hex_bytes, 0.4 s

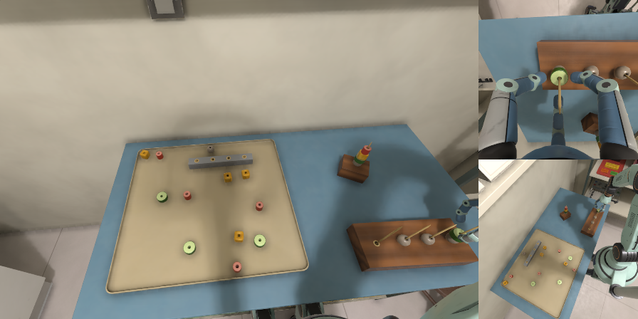R 595 549 199, 0 100 0, -89 0 45, 44, tips 0 -30 147, 26 15 147, -26 15 147. Base. Camera 1469, 0 79 62, 100 0 0

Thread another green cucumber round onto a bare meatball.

83C893493800800800AF1800800800800800800800800800800800800
